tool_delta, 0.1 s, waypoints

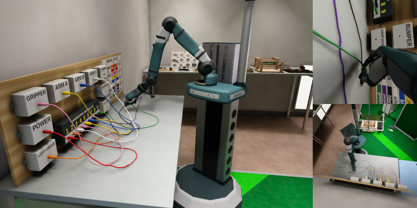R -189 455 1404, -30 83 47, -87 -3 -49, 0, tips 17 36 106, 19 54 108, 7 45 63. Base. Camera 491, 0 31 95, 100 1 0

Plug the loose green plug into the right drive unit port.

R503507493501498490501t501505498i501496498m500500500 B500500500
